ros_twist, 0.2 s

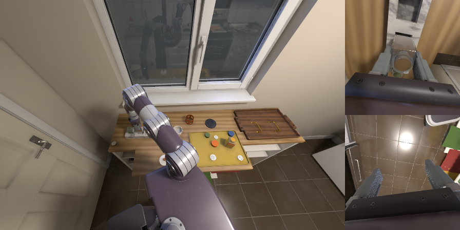R 237 -498 1083, 0 0 -100, 0 100 0, 94. L -79 645 979, 1 0 -100, -37 -93 0, 48. Base. Head 67 52. Camera -31 71 1760, 25 57 -78, 92 -40 0

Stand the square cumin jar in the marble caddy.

right_twist: {linear: {x: 0.000, y: 0.000, z: 0.000}, angular: {x: 0.00, y: 0.00, z: 0.00}}
right_gripper: {position: 0.094}
left_twist: {linear: {x: 0.000, y: -0.004, z: -0.063}, angular: {x: 0.00, y: 0.00, z: 0.00}}
left_gripper: {position: 0.038}
cmd_vel: {linear: {x: 0.000, y: 0.000}, angular: {z: 0.00}}
head: {pan: 0.00, tilt: 0.00}
